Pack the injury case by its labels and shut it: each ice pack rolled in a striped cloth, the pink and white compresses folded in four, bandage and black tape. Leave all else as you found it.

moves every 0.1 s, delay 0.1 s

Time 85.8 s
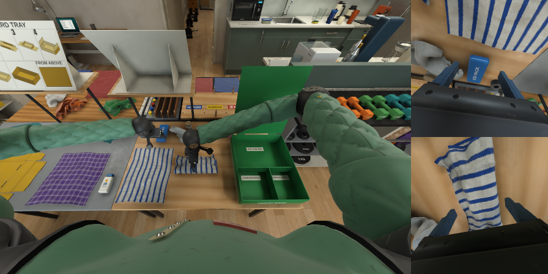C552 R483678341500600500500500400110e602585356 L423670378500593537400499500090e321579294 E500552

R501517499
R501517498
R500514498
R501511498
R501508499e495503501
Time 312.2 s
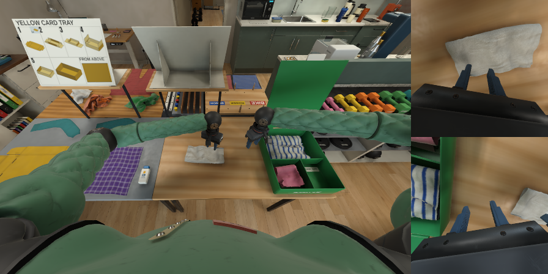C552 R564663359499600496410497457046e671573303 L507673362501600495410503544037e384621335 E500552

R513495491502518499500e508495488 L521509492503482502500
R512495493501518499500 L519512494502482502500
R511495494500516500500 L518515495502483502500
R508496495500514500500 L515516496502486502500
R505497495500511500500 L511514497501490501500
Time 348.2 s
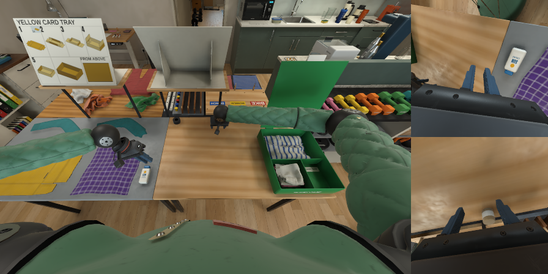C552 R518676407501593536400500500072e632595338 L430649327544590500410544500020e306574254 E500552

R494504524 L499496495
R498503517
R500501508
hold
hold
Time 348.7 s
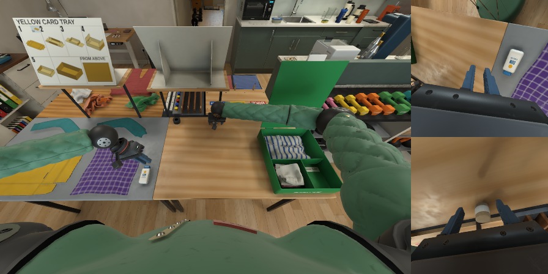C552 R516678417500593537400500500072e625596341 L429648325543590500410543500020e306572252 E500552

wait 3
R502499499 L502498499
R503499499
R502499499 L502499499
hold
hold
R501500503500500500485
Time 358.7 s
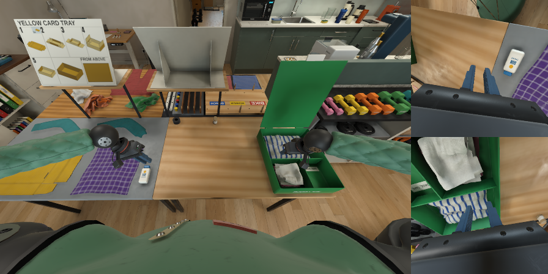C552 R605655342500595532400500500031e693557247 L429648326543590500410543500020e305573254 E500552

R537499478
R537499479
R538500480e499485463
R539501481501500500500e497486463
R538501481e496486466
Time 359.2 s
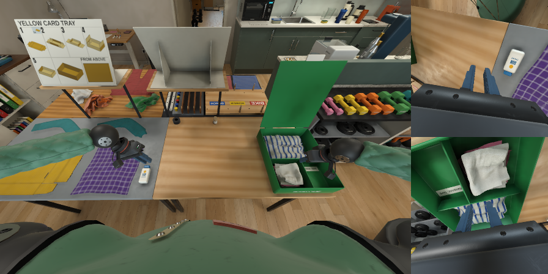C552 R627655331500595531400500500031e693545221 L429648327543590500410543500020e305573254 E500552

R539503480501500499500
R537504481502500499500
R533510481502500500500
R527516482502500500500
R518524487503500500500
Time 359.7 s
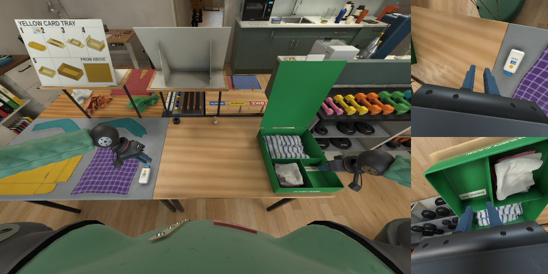C552 R644658322500594534400500500031e691538208 L429648327543590500410543500020e305573255 E500552

R509527492
R502523496501501500500
R500516498501501500500e502511509
R499507498
R499501498
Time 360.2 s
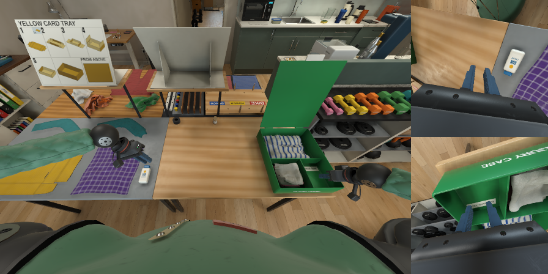C552 R650671318500593537400500500031e691539210 L429648327543590500410543500020e305573255 E500552

hold
hold
hold
hold
R498498499
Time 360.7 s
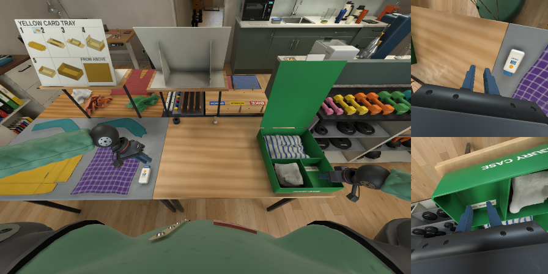C552 R650671318500593537400500500031e691540210 L429648327543590500410543500020e305573255 E500552

R497498499
hold
hold
hold
R496489502500500499522
R491480505499500499500
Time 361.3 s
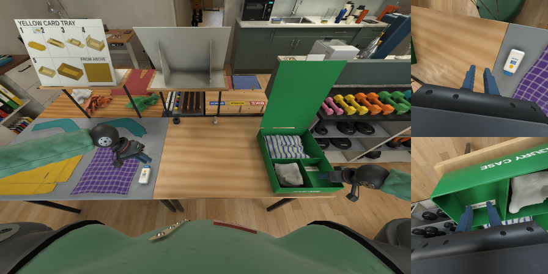C552 R649671318500593537400500500031e691540210 L429648327543590500410543500020e305573255 E500552

R484472509498500500500
R477470513497500500500
R469477517
R464486519498500500500
R460491520
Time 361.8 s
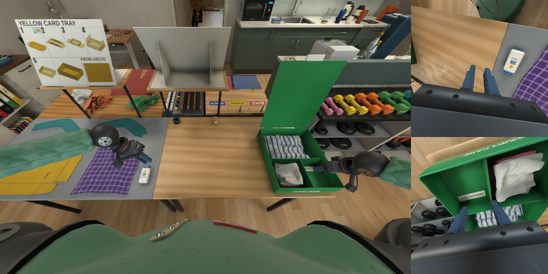C552 R640659324501594534400500500053e692540213 L429648327543590500410543500020e305573255 E500552

R459493519499500500500
R459495519499500500500
R459496518
R459497519499499500500
R459498520
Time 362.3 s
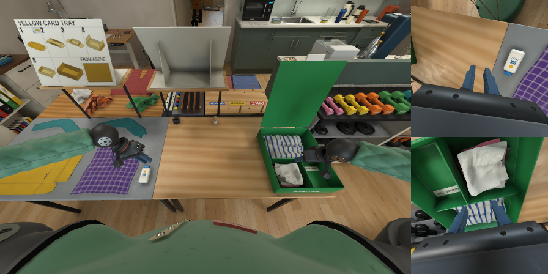C552 R617656336500595532400500500053e694552237 L429648327543590500410543500020e305573254 E500552

R460499520500500500500
R460500521
R460501521e491520554
R460502521501500500500
R462502522
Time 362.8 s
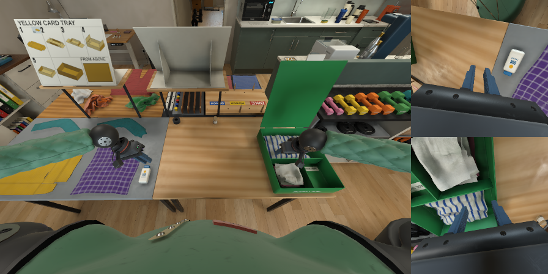C552 R597657346500595531400500500053e691561257 L429648327543590500410543500020e305573254 E500552

R460504521501500500500
R460504522
R462505522501500501500
R462505523
R462505523502500500500e475518548
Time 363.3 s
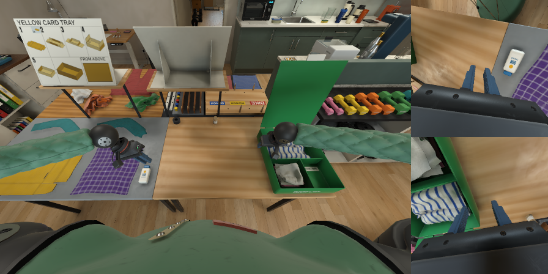C552 R577659357500595532400500500053e683572282 L429648326543590500410543500020e305573253 E500552

R464505523e474515546
R463505524e472516545
R463506524e471516543
R463506524501500500500
R462506523
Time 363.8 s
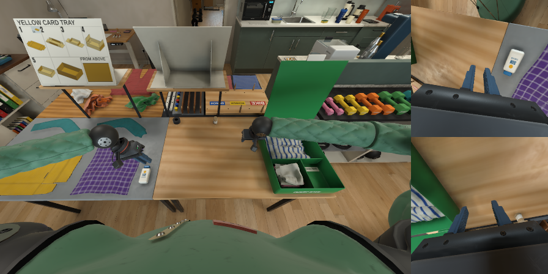C552 R558663370501594534400500500053e670580304 L429648326543590500410543500020e305573253 E500552

R464507522
R464507523502500501500e467514534
R465508524e466512533
R466508525
R468509526501499500500
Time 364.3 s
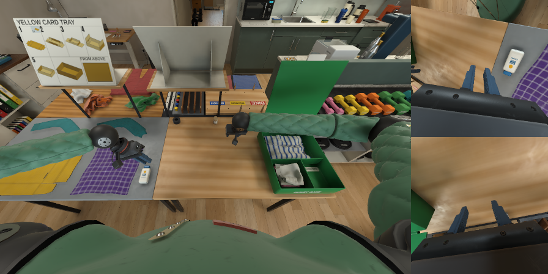C552 R536668384500593536400500500053e650589325 L429648326543590500410543500020e306573253 E500552

R470510528
R472510531502500500500e465510525
R476510534e467508523
R480510536e468507521
R484510539e469507519
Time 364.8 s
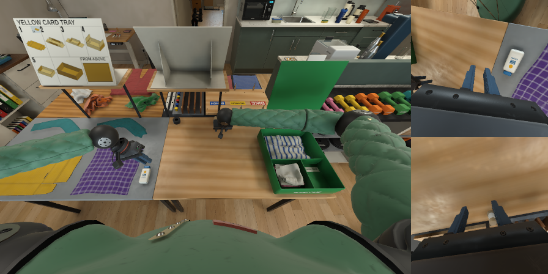C552 R522674399501593537400501500053e637593335 L429648326543590500410543500020e306573253 E500552

R488509540e471506517
R493510540e473506515
R498512540e475506513
R500512537e477506511
R501512531e479506509
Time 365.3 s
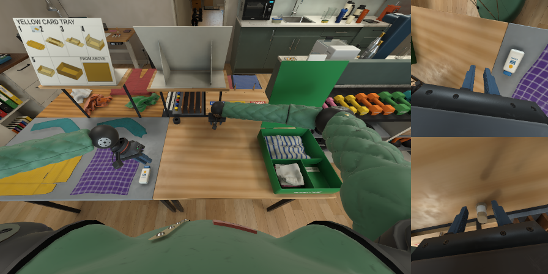C552 R516680421500593537400500500053e624596343 L430648325543590500410543500020e306573253 E500552

R501509523e482506507
R501507515e486505505
R501503507
hold
hold
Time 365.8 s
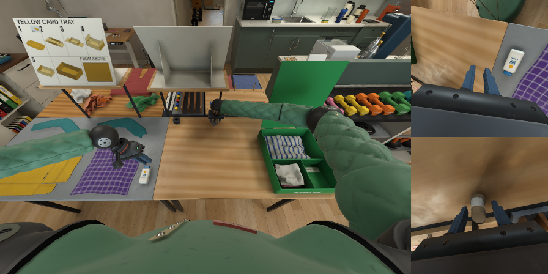C552 R516686432500593537400500500053e618597345 L430648325543590500410543500020e306573252 E500552

hold
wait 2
R502499499
R503499498
hold
hold
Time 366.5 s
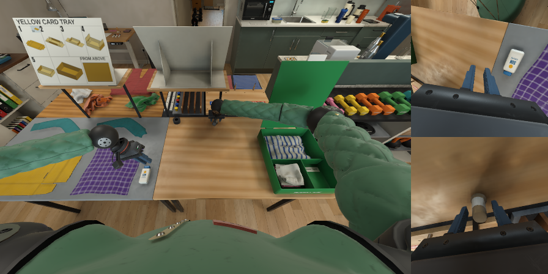C552 R517686432500593537400500500053e618597345 L430648325543590500410543500020e306573252 E500552

hold
R500498499500500500497
R500498499500500500496
hold
R501499499500500500497
hold
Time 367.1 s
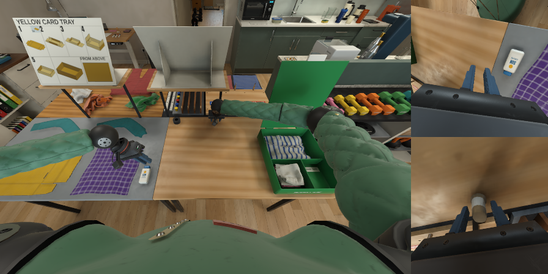C552 R517685432500593537400500500046e618597345 L430648325543590500410543500020e306573252 E500552

R501499499500500500497
hold
R501498499500500501497
hold
R501498499500500500497
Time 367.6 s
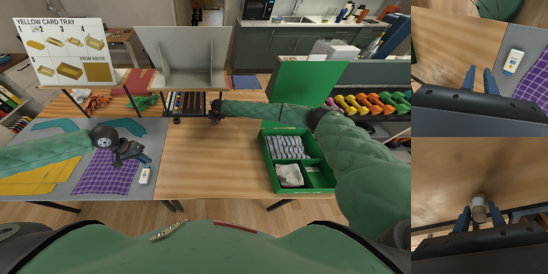C552 R517686432500593537400500500040e618597345 L430648325543590500410543500020e306573252 E500552

hold
R501499499501500500497
hold
R501499499500500500497
hold
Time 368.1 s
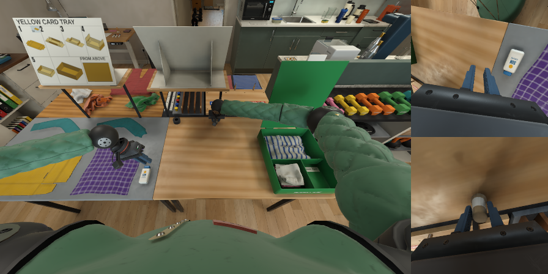C552 R517686432500593538400500500031e618598345 L430648325543590500410543500020e306573252 E500552

R501498499500500500497
hold
R501498499500500500497
hold
R501499499500500500497
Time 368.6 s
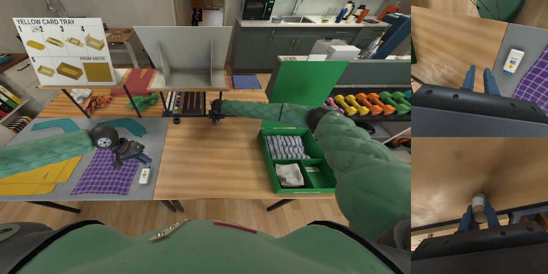C552 R517685432500593537400500500026e618597345 L430648325543590500410543500020e306573252 E500552

R501499499
hold
hold
hold
R501493491500500500497
R503488482500500500496
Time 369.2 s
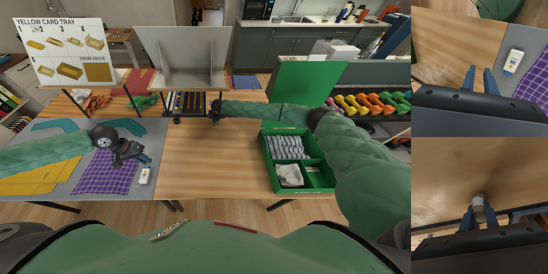C552 R517685432500593537400500500021e618598345 L430648325543590500410543500020e306573252 E500552

R506486471
R509488464e518497491
R513491460e521496489
R515493461e521498487
R517492462e523498485
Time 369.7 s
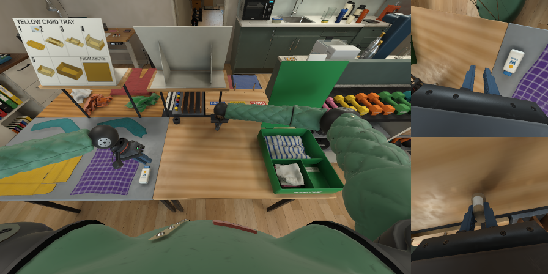C552 R521680415500593538400500500020e628595340 L430648325543590500410543500020e306573253 E500552

R520490463e524496484
R521488465e524494484
R522486466499500500500e525493483
R524484468e525491483
R526483470499500500500
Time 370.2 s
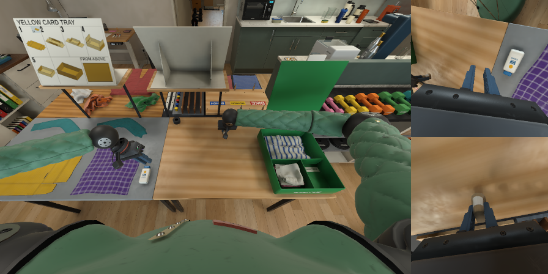C552 R531674397500593537400500500020e643592330 L429648325543590500410543500020e306573253 E500552

R527482472
R528482473499500500500
R529483473
R530483473499500500500e525484477
R530484474
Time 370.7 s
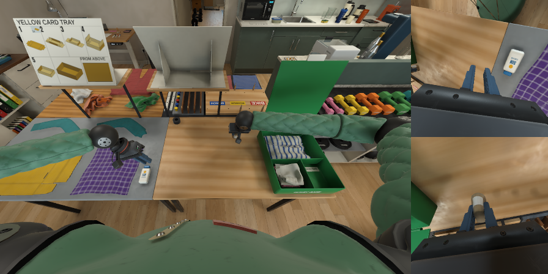C552 R546665382500593536400500500020e658586318 L429648326543590500410543500020e306573253 E500552

R530485475499500500500
R531488474
R533489474499500500500
R533492474
R533494474499500500500
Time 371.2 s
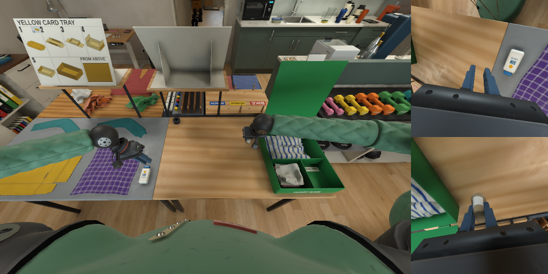C552 R562659369500594535400500500020e672578302 L429648326543590500410543500020e305573253 E500552

R535495474e522484464
R535495475499500500500
R534495476
R535496477499500500500
R536496477
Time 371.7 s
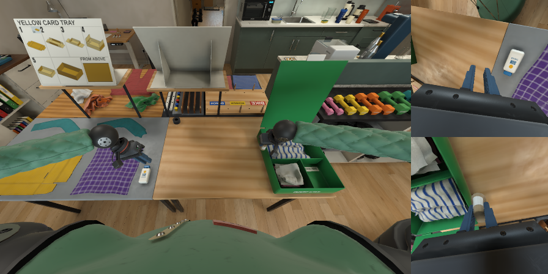C552 R580657357500594533400500500020e684570281 L429648326543590500410543500020e305573253 E500552

R535496477499500500500
R536496476
R535497478499501500500
R537497479
R536497479499500500500
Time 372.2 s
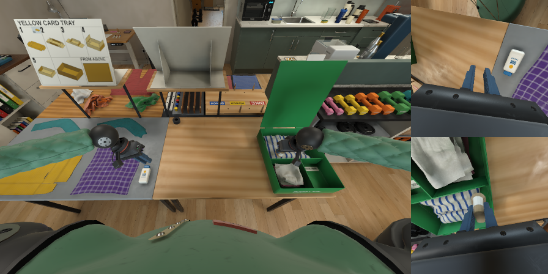C552 R598655345500595532400500500020e691561257 L429648326543590500410543500020e305573254 E500552

R536498478
R537498478
R537498479
R536499480
R536500481e500485464
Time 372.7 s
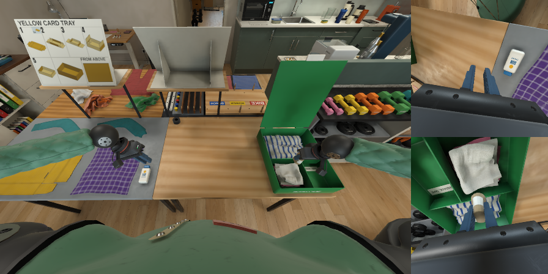C552 R618655335500595531400500500020e694551234 L429648327543590500410543500020e305573254 E500552

R538500482501500500500e497487464
R537501482
R538502481501500499500
R536504481501500499500
R535506481501500500500
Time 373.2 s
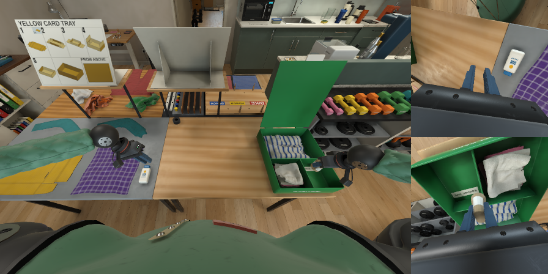C552 R638656326500595533400500500020e692542215 L429648327543590500410543500020e305573254 E500552

R529515483502500500500
R522524486503500500500e499500494
R512529491503500500500
R505528495
R501523497501500499500
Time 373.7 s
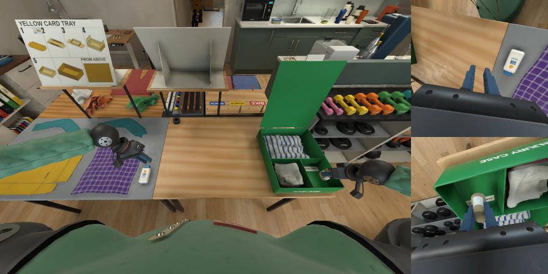C552 R650668319500593536400500500020e691539208 L429648327543590500410543500020e305573255 E500552

R500515498
R499506498501500500500
hold
hold
hold
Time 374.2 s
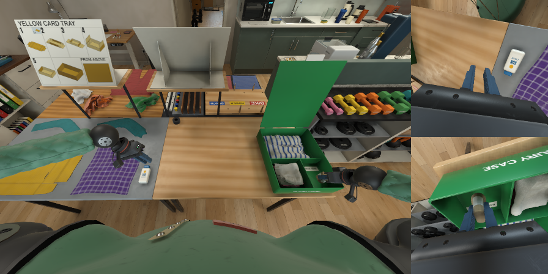C552 R650674319500593537400500500020e691541211 L429648327543590500410543500020e305573254 E500552

hold
hold
R499499500
R498498500
R498498500
